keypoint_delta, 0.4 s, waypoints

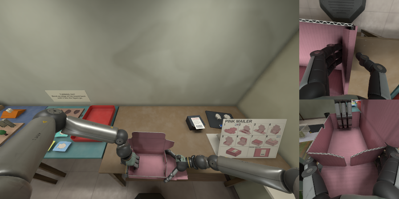R 96 767 215, -92 38 7, 7 -2 100, 126, tips 0 -91 135, 23 86 139, 0 83 141, -23 79 143. L -124 775 215, 5 100 -1, -100 5 3, 34, tips 0 26 145, 23 -25 147, 0 -25 147, -23 -26 147. Base. Head 0 41. Camera 802, 0 66 75, 100 0 0

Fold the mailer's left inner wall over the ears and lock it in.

R501500500499500500499500500t500503502i500498501m500499501r500499501 L507470501494498500485503500t500500500i500500500m500501500r500500500 B500500500 E500501
